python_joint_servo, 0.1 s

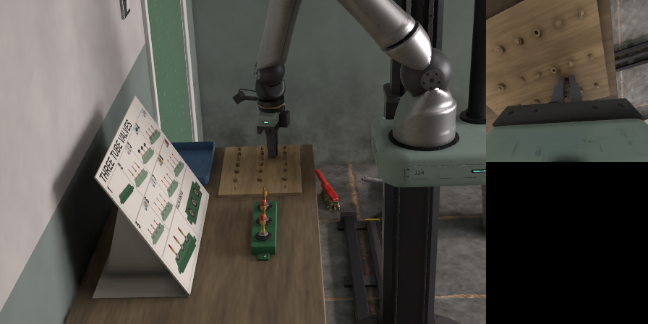R joints 85 35 -28 129 42 25 -44, -92 -363 24, 0 0 -100, -97 24 0, 8. Torso joints 521. Base. Camera 1824 -294 893, -90 -7 -42, -5 100 -6
arm.servo_j([1.487, 0.615, -0.496, 2.254, 0.728, 0.428, -0.766])
arm.gripper.move(0.008)
torso.move(0.521)
base.move(0.000, 0.000, 0.000)

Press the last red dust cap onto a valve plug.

arm.servo_j([1.418, 0.584, -0.530, 2.269, 0.705, 0.447, -0.707])
arm.gripper.move(0.000)
